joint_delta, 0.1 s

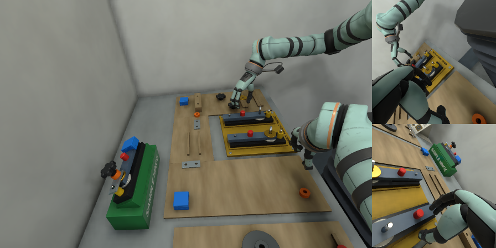R joints -8 56 5 120 85 -72 11, 369 -357 79, -1 3 -100, 88 48 0, 41, tips 12 13 105, 20 66 105, 6 66 106. L joints 65 34 -77 120 76 -62 26, 291 -54 98, -1 0 -100, 1 100 0, 30, tips 13 -10 91, 13 -69 91, 5 -36 62. Torso joints 286. Base. Camera 528 300 501, 8 -79 -60, -99 -2 -11

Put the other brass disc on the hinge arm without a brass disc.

R441503562457520531440499t500500500i500500500m500500500 L500499500500500500500501t500500500i500500500m500500499 B500500500
